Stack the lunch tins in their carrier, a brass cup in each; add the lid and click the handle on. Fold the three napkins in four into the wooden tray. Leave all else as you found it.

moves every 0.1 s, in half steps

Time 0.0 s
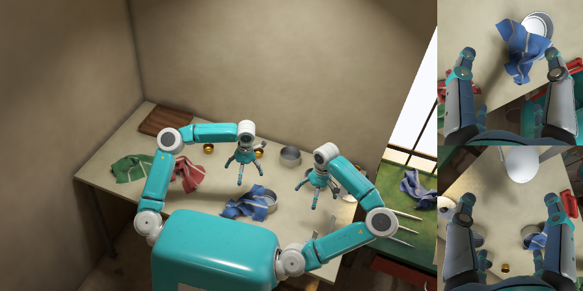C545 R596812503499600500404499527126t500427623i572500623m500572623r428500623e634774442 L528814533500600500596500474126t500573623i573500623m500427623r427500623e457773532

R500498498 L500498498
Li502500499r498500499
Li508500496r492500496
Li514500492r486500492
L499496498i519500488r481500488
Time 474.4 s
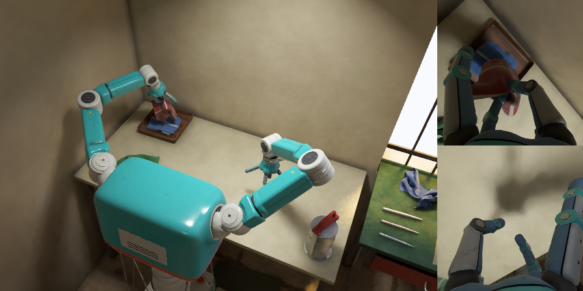C545 R554832535501600500459500409027t500480623i596500609m500521623r404500609e582746476 L432814649516591538535459584000t500504622i575500622m500492622r425500622e368769582

hold
hold
hold
hold
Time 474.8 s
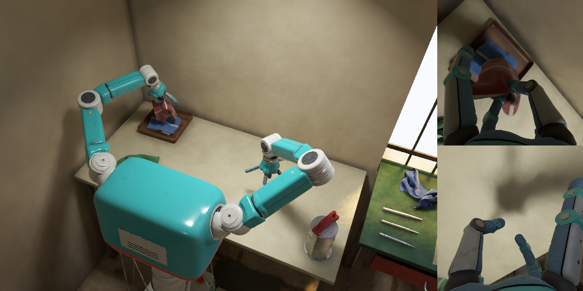C545 R554832535501600500459500409027t500480623i596500609m500521623r404500609e582746476 L432814649516591538535459584000t500504622i575500622m500492622r425500622e368769582

hold
hold
hold
hold
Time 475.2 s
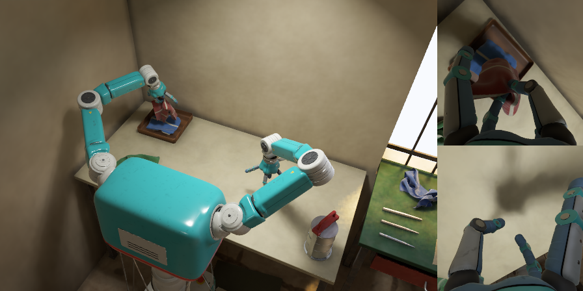C545 R554832535501600500459500409027t500480623i596500609m500521623r404500609e582746476 L432814649516591538535459584000t500504622i575500622m500492622r425500622e368769582

L500498500501506502500
L500498500503514507500
L500496502502520509500
L500496502504526511500
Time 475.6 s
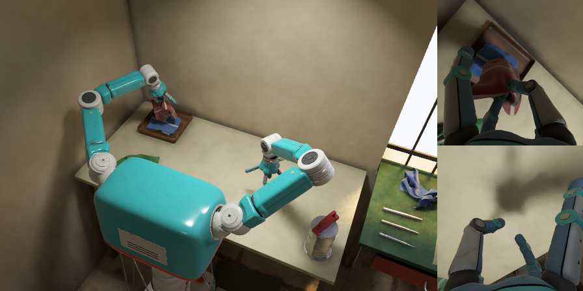C545 R554832535501600500459500409027t500480623i596500609m500521623r404500609e582746476 L432814650516591538547460579000t500504622i575500622m500492622r425500622e369769582

L500496502506530512500
L499496504506530512500
L499498504506532512500
L499498504505532514500
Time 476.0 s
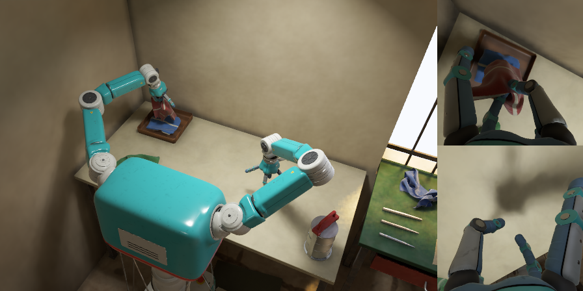C545 R554832535501600500459500409027t500480623i596500609m500521623r404500609e582746476 L432814651516591538568462563000t500504622i575500622m500492622r425500622e370770582

L497496503505532514500
L500496502505532514500
L500498502505532514500
L499498504505532514500
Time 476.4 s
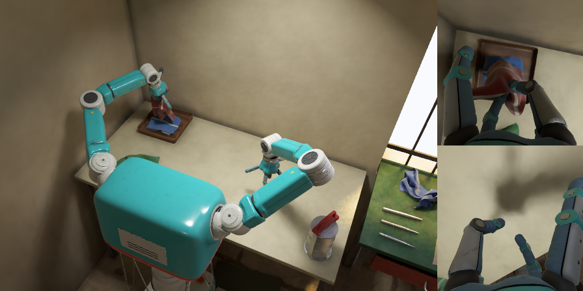C545 R554832535501600500459500409027t500480623i596500609m500521623r404500609e582746476 L432814652516592537584468543000t500504622i575500622m500492622r425500622e371770583

L499496504506532512500
L501496502507532512500
L500496502507532514500
L500498502505532514500
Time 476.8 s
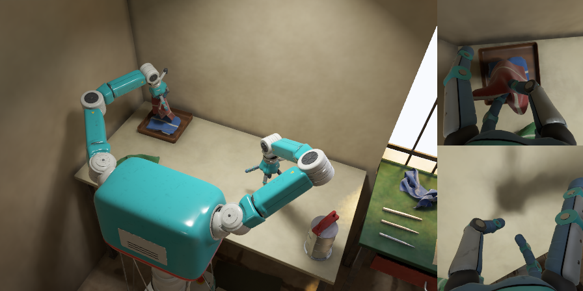C545 R554832535501600500459500409027t500480623i596500609m500521623r404500609e582746476 L432814653516591537595476520000t500504622i575500622m500492622r425500622e371770583

L499498504505532514500
L499498504505532514500
L499496504506532512500
L500496502506532512500
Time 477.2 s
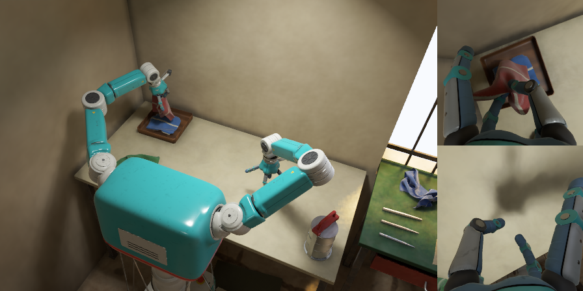C545 R554832535501600500459500409027t500480623i596500609m500521623r404500609e582746476 L432814654516591537599485495000t500504622i575500622m500492622r425500622e372771583

L500498502507532514500
L501498502507532514500
L501498502507532514500e506494501
L499498504507532512500
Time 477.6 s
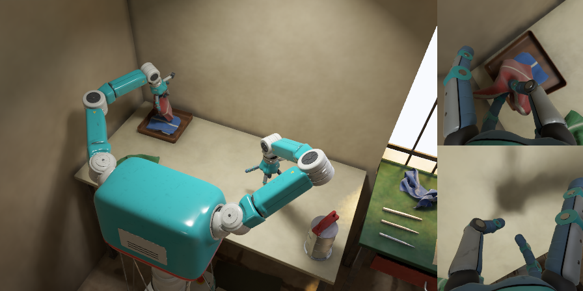C545 R554832535501600500459500409027t500480623i596500609m500521623r404500609e582746476 L432814655515591538595496471000t500504622i575500622m500492622r425500622e373771584

L500496502506532512500
L498498501505532514500
L500498502505532514500
L500498502507532512500
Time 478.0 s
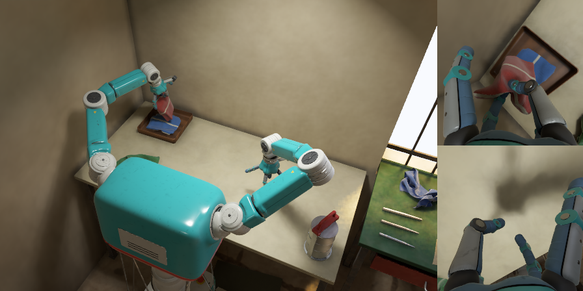C545 R554832535501600500459500409027t500480623i596500609m500521623r404500609e582746476 L432814656516591538585507448000t500504622i575500622m500492622r425500622e374771584

L499498504507532512500
L499498504507532514500
L501498502505532514500
L501498502505532514500
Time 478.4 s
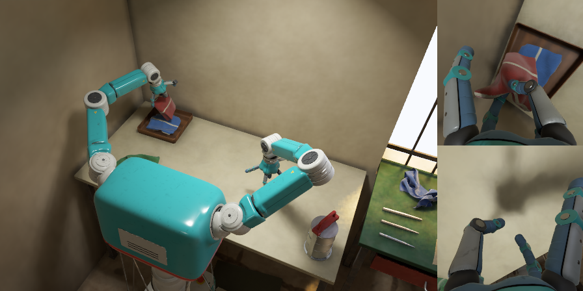C545 R554832535501600500459500409027t500480623i596500609m500521623r404500609e582746476 L432815657516591538569517430000t500504622i575500622m500492622r425500622e374771584

L499498504507532512500
L499500504507532512500
L499500504507532514500
L501500502507532514500
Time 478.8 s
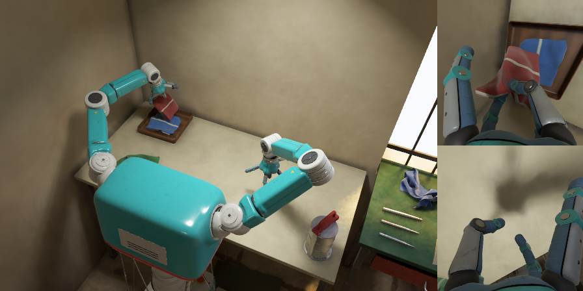C545 R554832535501600500459500409027t500480623i596500609m500521623r404500609e582746476 L433815658516591539548527417000t500504622i575500622m500492622r425500622e375772584

L501500504505532514500
L501500504505530514500
L501500504507530514500
L499500504507532514500
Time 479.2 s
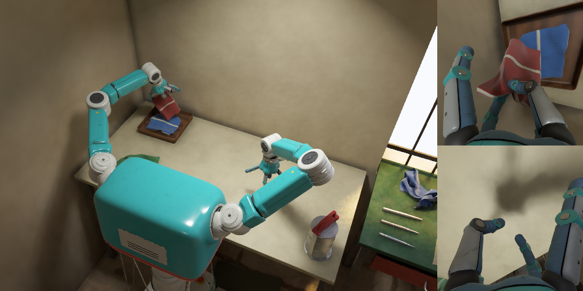C545 R554832535501600500459500409027t500480623i596500609m500521623r404500609e582746476 L433816659516590539524535409000t500504622i575500622m500492622r425500622e376772585

L499500504507532514500
L501500504507532514500
L501500504507532514500
L501500504506532512500
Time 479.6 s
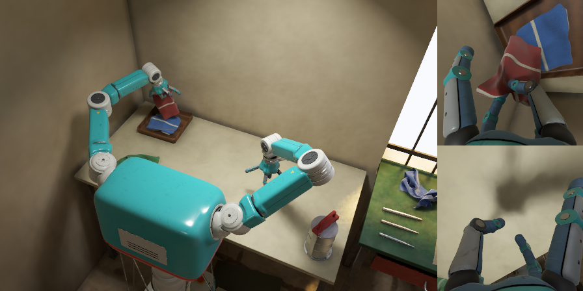C545 R554832535501600500459500409027t500480623i596500609m500521623r404500609e582746476 L433817661517590540497541409000t500505622i575500622m500492622r425500622e377773585

L499500504506528512500
L499500504506524512500
L501498502504518507500
L500498500503512505500
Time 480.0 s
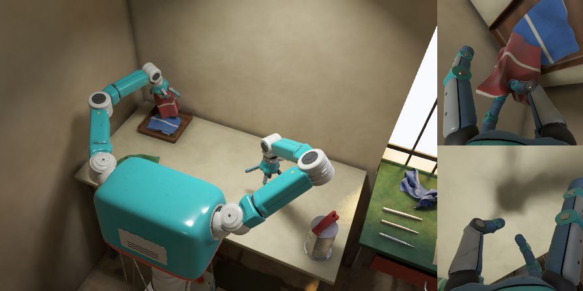C545 R554832535501600500459500409027t500480623i596500609m500521623r404500609e582746476 L433817662517590540480543412000t500505622i575500622m500492622r425500622e378774585

L499498498501506502500
L499496498
hold
hold
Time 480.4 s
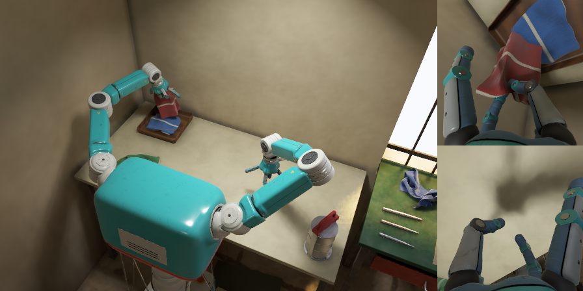C545 R554832535501600500459500409027t500480623i596500609m500521623r404500609e582746476 L433817662517590540478543412000t500505622i575500622m500492622r425500622e378774585

hold
hold
hold
hold
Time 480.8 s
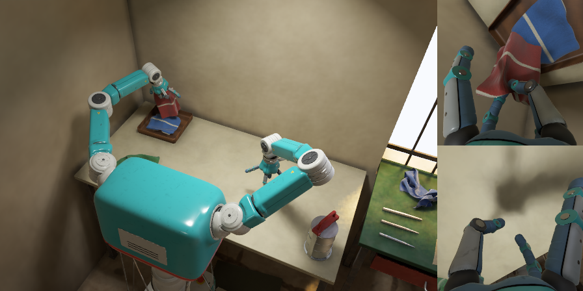C545 R554832535501600500459500409027t500480623i596500609m500521623r404500609e582746476 L433817662517590540478543412000t500505622i575500622m500492622r425500622e378774585

hold
hold
L496498499
L491500502
L487502503
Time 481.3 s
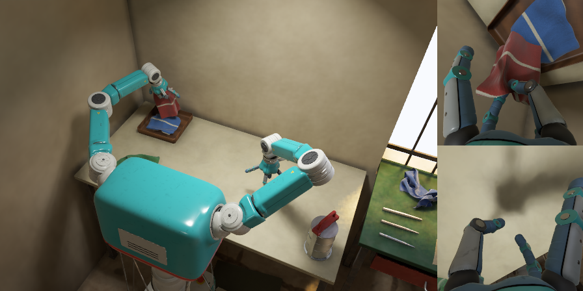C545 R554832535501600500459500409027t500480623i596500609m500521623r404500609e582746476 L432818662517590540478543412000t500505622i575500622m500492622r425500622e377774585

L485504505
L483504504
L482504506
L482504506
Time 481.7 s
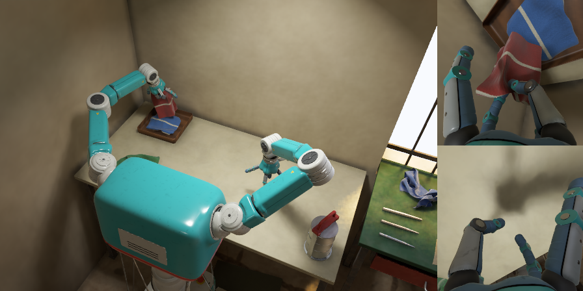C545 R554832535501600500459500409027t500480623i596500609m500521623r404500609e582746476 L429819664517590540478543412000t500505622i575500622m500492622r425500622e376775585

L483506504
L485510503
L487512503
L491514502
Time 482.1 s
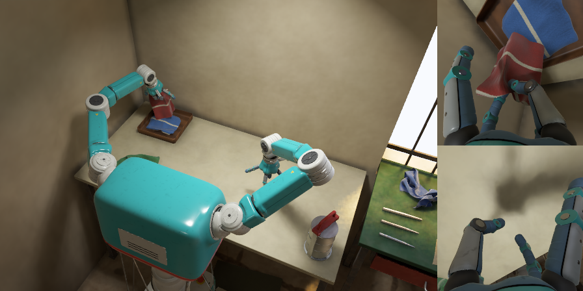C545 R554832535501600500459500409027t500480623i596500609m500521623r404500609e582746476 L426822665517590540478543413000t500505622i575500622m500492622r425500622e374776585

L494516501
L496516499
L498512500
L498508500
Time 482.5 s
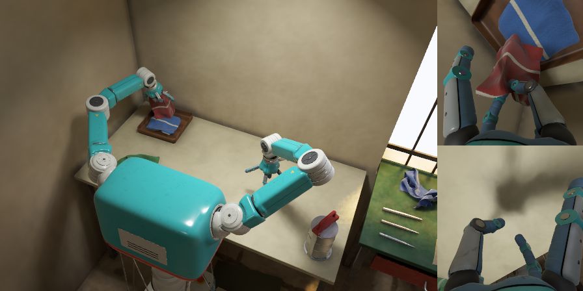C545 R554832535501600500459500409027t500480623i596500609m500521623r404500609e582746476 L425826665517590540478543412000t500505622i575500622m500492622r425500622e374778585

L498504500
hold
L499498498
hold
hold
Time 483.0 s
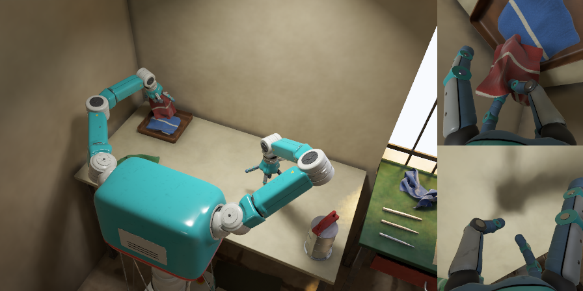C545 R554832535501600500459500409027t500480623i596500609m500521623r404500609e582746476 L425827665517590540478543412000t500505622i575500622m500492622r425500622e374778585

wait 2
L500488498
L501480496500502500500
L501470496
L501464494
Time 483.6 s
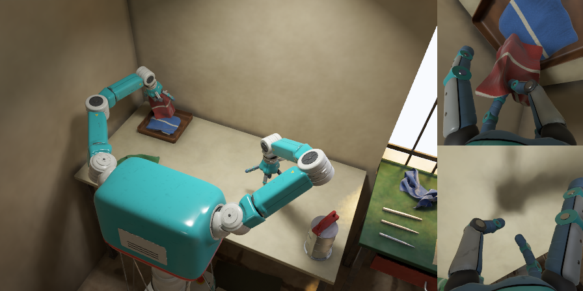C545 R554832535501600500459500409027t500480623i596500609m500521623r404500609e582746476 L425824665517590540477543413000t500505622i575500622m500492622r425500622e374777585

L501458494
L501458494
L502464492500494498500
L502472490497484493500
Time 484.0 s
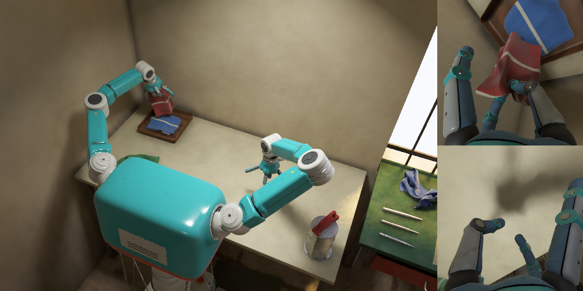C545 R554832535501600500459500409027t500480623i596500609m500521623r404500609e582746476 L426816664517590540479543412000t500505622i575500622m500492622r425500622e374774584

L502482490494476490500
L502488490493470488500
L504494491493468488500
L502494492493466488500
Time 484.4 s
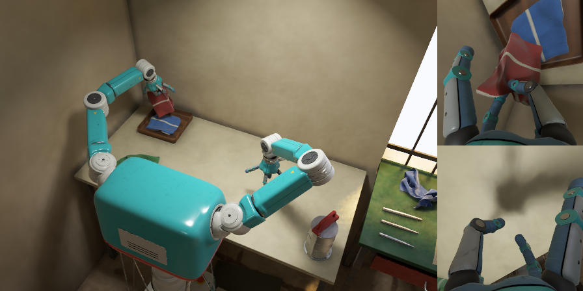C545 R554832535501600500459500409027t500480623i596500609m500521623r404500609e582746476 L426814662516591539502539408000t500504622i575500622m500492622r425500622e374772584

L504496491493466488500e501490496
L504496491493466486500
L502494490493466486500
L502494490493468488500
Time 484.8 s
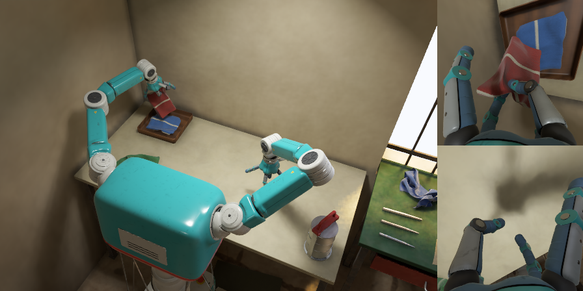C545 R554832535501600500459500409027t500480623i596500609m500521623r404500609e582746476 L427813660515591538529533410000t500504622i575500622m500492622r425500622e374771584

L502494490493468488500
L504496491493466486500
L504496491493466486500
L502494490491468488500
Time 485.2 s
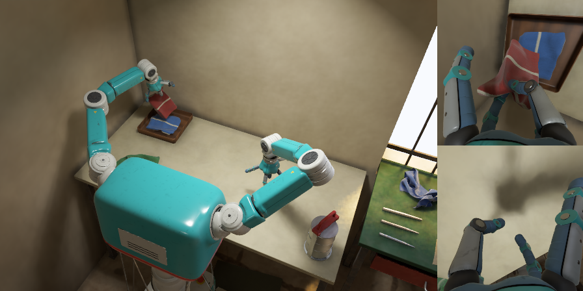C545 R554832535501600500459500409027t500480623i596500609m500521623r404500609e582746476 L428813659515592537554524419000t500504622i575500622m500492622r425500622e374770584

L502494490491468488500
L502496492493468486500
L501496494495466486500
L501496494495466486500
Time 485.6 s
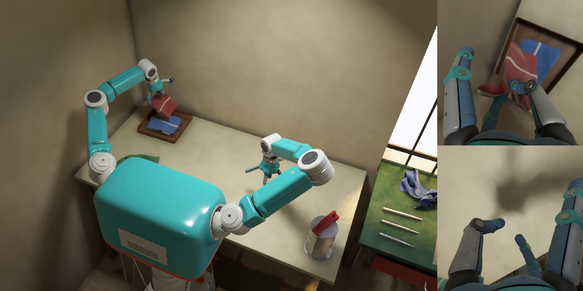C545 R554832535501600500459500409027t500480623i596500609m500521623r404500609e582746476 L429813657515593535574513434000t500504622i575500622m500492622r425500622e374770584

L501496494495466486500
L501496496495466486500
L501496496497466487500
L501496496497468487500
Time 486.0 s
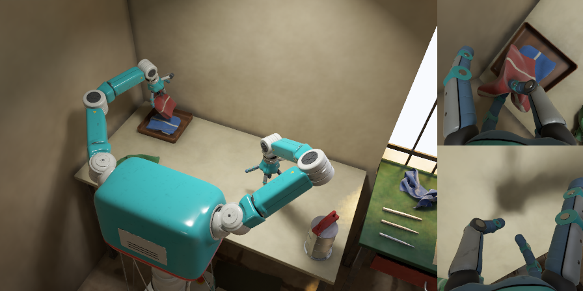C545 R554832535501600500459500409027t500480623i596500609m500521623r404500609e582746476 L429812657515592535589502455000t500504622i575500622m500492622r425500622e373770584

L499496496495468486500
L501498496495466486500
L501498496495466486500
L501498496497466487500
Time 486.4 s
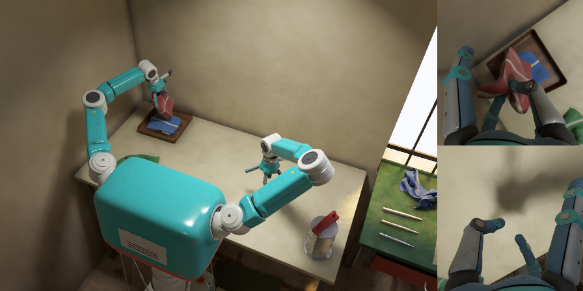C545 R554832535501600500459500409027t500480623i596500609m500521623r404500609e582746476 L429813656516592536597491479000t500504622i575500622m500492622r425500622e373770583

L500496498497466487500
L500496498495468486500
L500498498495468485500
L500498498495466485500
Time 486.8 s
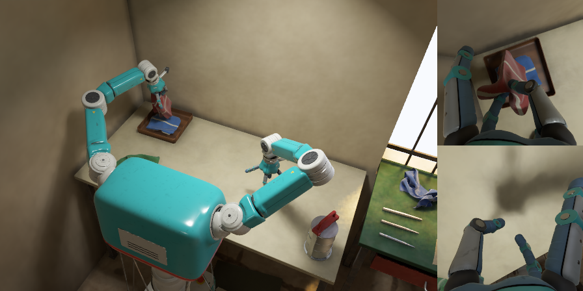C545 R554832535501600500459500409027t500480623i596500609m500521623r404500609e582746476 L430813656516592537598481505000t500504622i575500622m500492622r425500622e372770583

L500498500497466487500
L502498500497466487500
L502498500497468485500
L501498502498468483500
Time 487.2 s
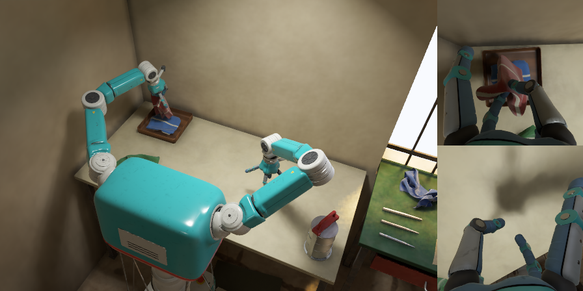C545 R554832535501600500459500409027t500480623i596500609m500521623r404500609e582746476 L430813657517591538591471529000t500504622i575500622m500492622r425500622e372770583

L501498504498468483500
L503500505498468483500e502494500
L503500505498468483500
L503498507498468483500
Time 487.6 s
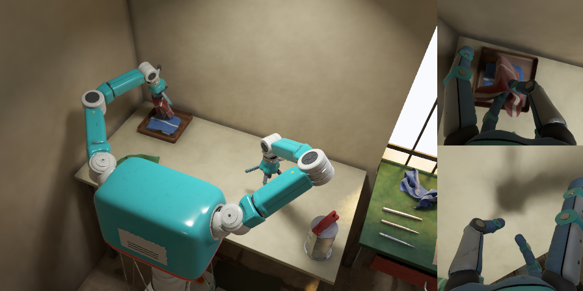C545 R554832535501600500459500409027t500480623i596500609m500521623r404500609e582746476 L431813658519589541577461551000t500504622i575500622m500492622r425500622e372770583

L501502506496468483500
L503502507498468483500
L503500505498468483500
L503500505498468483500
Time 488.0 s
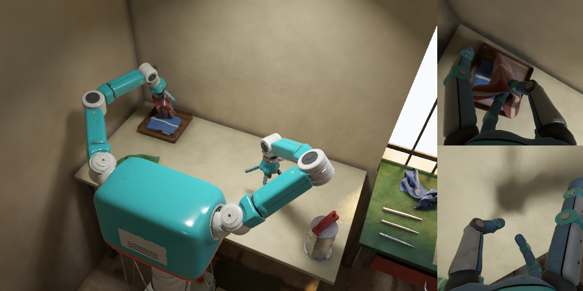C545 R554832535501600500459500409027t500480623i596500609m500521623r404500609e582746476 L431814660520588543556454568000t500504622i575500622m500492622r425500622e372771583

L503500505497470485500
L503500505499474487500
L501498502498482489500
L500498500499488494500
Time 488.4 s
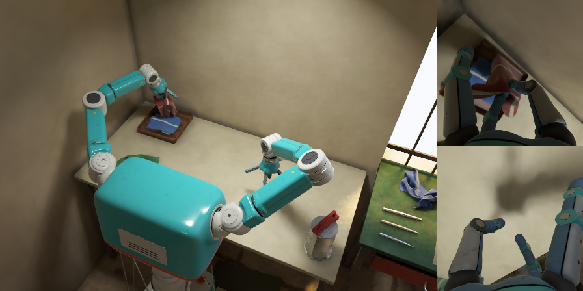C545 R554832535501600500459500409027t500480623i596500609m500521623r404500609e582746476 L432815661520587546537450578000t500504622i575500622m500492622r425500622e372772584

L500496500
L500496500500498498500
hold
L499496498500500500500
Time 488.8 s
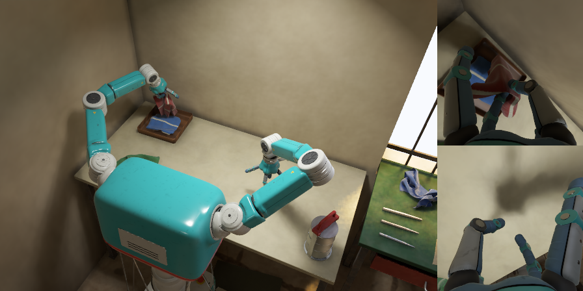C545 R554832535501600500459500409027t500480623i596500609m500521623r404500609e582746476 L432815661520586546534450579000t500504622i575500622m500492622r425500622e372772584

hold
hold
hold
hold
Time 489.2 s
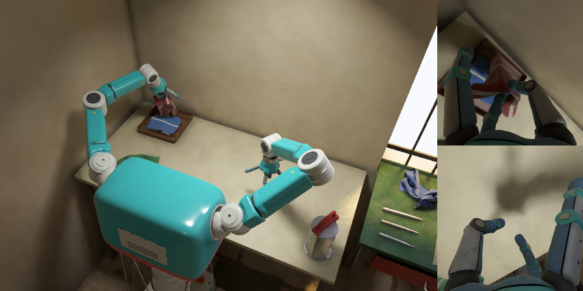C545 R554832535501600500459500409027t500480623i596500609m500521623r404500609e582746476 L432815661520586546534450579000t500504622i575500622m500492622r425500622e372772584

hold
hold
hold
hold
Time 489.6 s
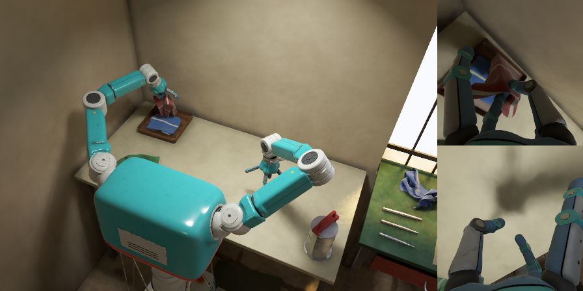C545 R554832535501600500459500409027t500480623i596500609m500521623r404500609e582746476 L432815661520586546534450579000t500504622i575500622m500492622r425500622e373772584

L506498493497494497500
L515496489493488494500
L523494483492482492500
L528494478490478491500
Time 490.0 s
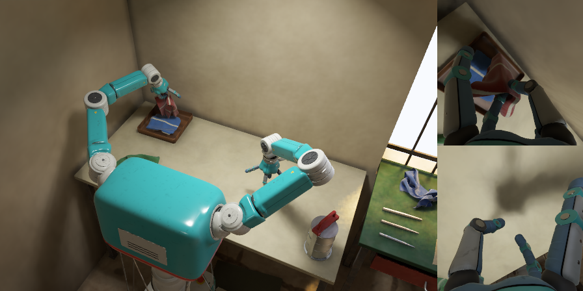C545 R554832535501600500459500409027t500480623i596500609m500521623r404500609e582746476 L435815659519588544526452584000t500504622i575500622m500492622r425500622e374771584

L532496477486474489500
L536496476484472488500
L537494474486472489500
L535494473487472487500
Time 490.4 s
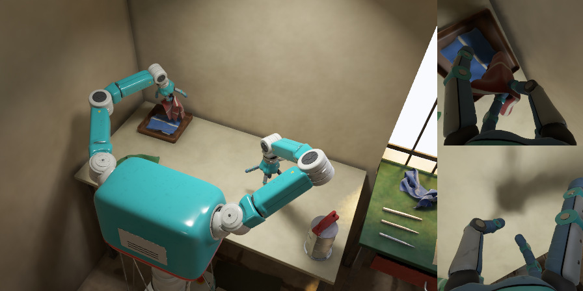C545 R554832535501600500459500409027t500480623i596500609m500521623r404500609e582746476 L443815654518590539504460592000t500504622i575500622m500492622r425500622e380770585

L535494473485472486500
L537496474484472488500
L537496474486470489500
L537496474486470489500
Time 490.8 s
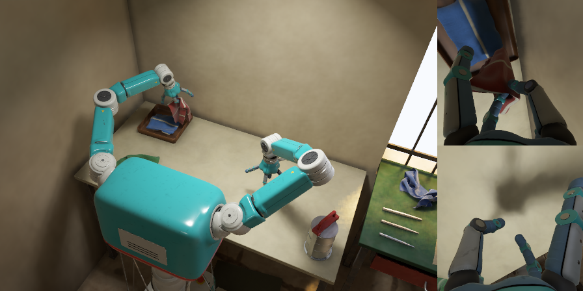C545 R554832535501600500459500409027t500480623i596500609m500521623r404500609e582746476 L451814648519593532480471594000t500504622i575500622m500492622r425500622e385770586

L536496476486472489500
L538498476486474489500
L540500477488474489500
L545500476492476492500
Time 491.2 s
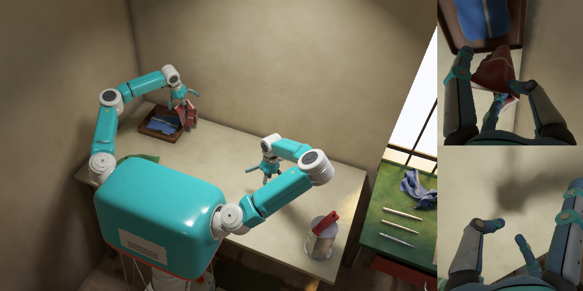C545 R554832535501600500459500409027t500480623i596500609m500521623r404500609e582746476 L459815643521594527459483590000t500504622i575500622m500492622r425500622e390770586

L546502478491478494500
L546504478491478494500
L546504480491476494500
L546504480493476494500
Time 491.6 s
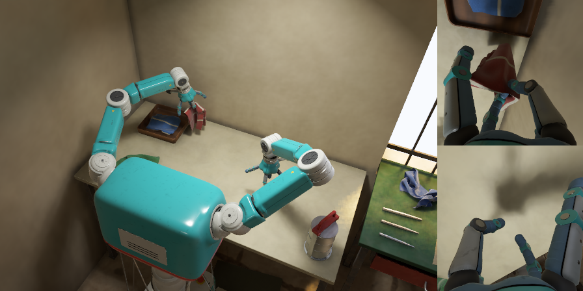C545 R554832535501600500459500409027t500480623i596500609m500521623r404500609e582746476 L470816639521595524443491582000t500504622i575500622m500492622r425500622e398771586

L546504480493478494500
L546504480493478494500
L546504480491476494500
L546504478491476494500
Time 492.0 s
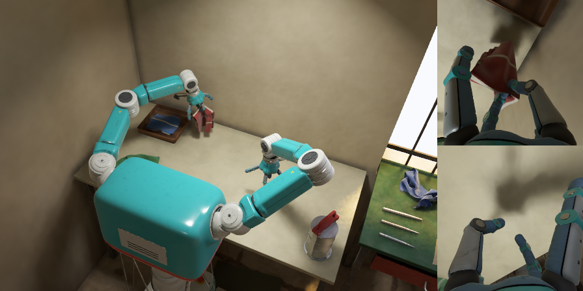C545 R554832535501600500459500409027t500480623i596500609m500521623r404500609e582746476 L480818634521595522429499571000t500504622i575500622m500492622r425500622e407772585

L546504478492478492500
L546504480494478492500
L546504480493478494500
L546504478491478494500
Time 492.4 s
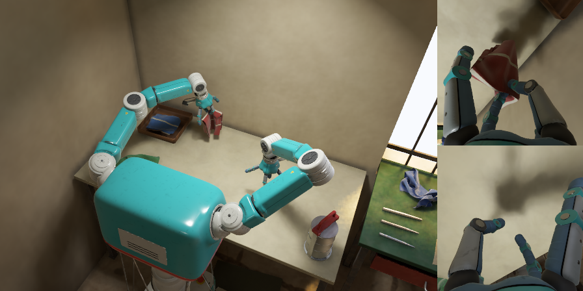C545 R554832535501600500459500409027t500480623i596500609m500521623r404500609e582746476 L490819630522595520419506558000t500504622i575500622m500492622r425500622e416773583

L541504481493478494500
L535502483495482495500
L527500488495488497500
L518500492497492497500
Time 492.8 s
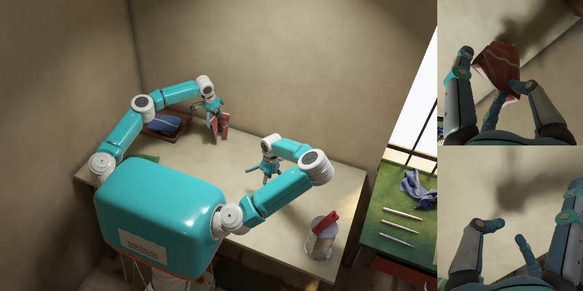C545 R554832535501600500459500409027t500480623i596500609m500521623r404500609e582746476 L498820627522596518412512546000t500504622i575500622m500492622r425500622e424774580

L508498494499494498500
L501498496500498500500
hold
hold
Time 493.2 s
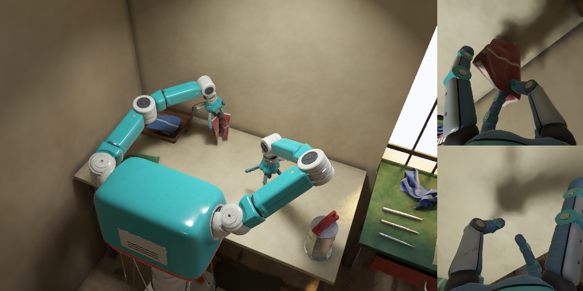C545 R554832535501600500459500409027t500480623i596500609m500521623r404500609e582746476 L499821626522596518411513544000t500504622i575500622m500492622r425500622e425774580

hold
hold
hold
hold
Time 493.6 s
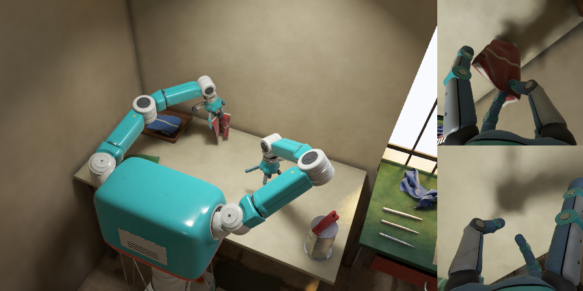C545 R554832535501600500459500409027t500480623i596500609m500521623r404500609e582746476 L499821626522596518411513544000t500504622i575500622m500492622r425500622e425774580

hold
hold
hold
L496500501
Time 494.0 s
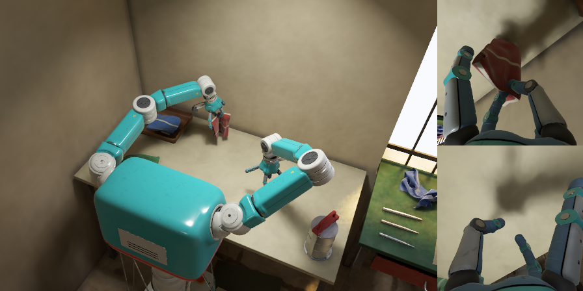C545 R554832535501600500459500409027t500480623i596500609m500521623r404500609e582746476 L499821626522596518411513544000t500504622i575500622m500492622r425500622e425774580

L491504504500500498500
L485508505
L480510506499500498500
L477510509
